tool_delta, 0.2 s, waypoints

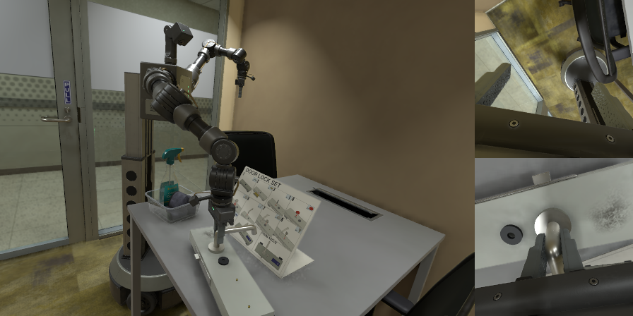R -13 462 701, 2 100 1, -41 0 91, 19. L 22 30 1853, 0 100 0, -4 0 -100, 110. Base. Camera 1313, 3 26 97, 99 -10 0

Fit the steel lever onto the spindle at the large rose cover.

R501500497500500500514 L500499501500500500500 B500500499
